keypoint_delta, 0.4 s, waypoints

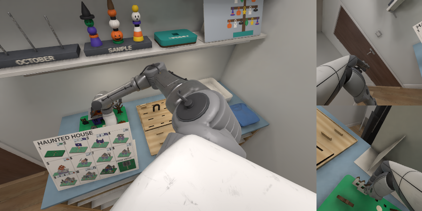R -275 701 442, -8 98 19, 32 21 -92, 0, tips 17 43 134, 18 59 135, 7 49 67, -11 47 60. L -582 528 -134, -39 89 25, 75 46 -47, 104, tips 9 10 133, 25 -112 135, 6 -113 135, -11 -113 131. Base. Head -58 47. Camera 1570, 0 73 68, 100 0 0

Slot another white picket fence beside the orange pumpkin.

R500510497500500499500500499t504531485i507470483m500500500r500500500 L500500500 B500500500
